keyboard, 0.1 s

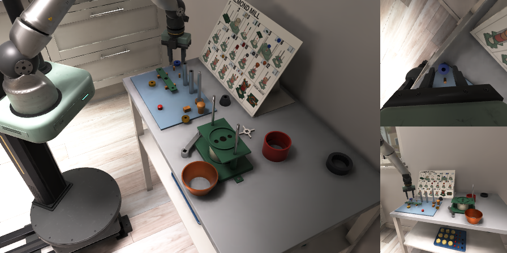R -64 771 1165, -1 100 -1, 94 0 -33, 44. Camera 806, -1 71 71, 100 1 0

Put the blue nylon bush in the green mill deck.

> f2
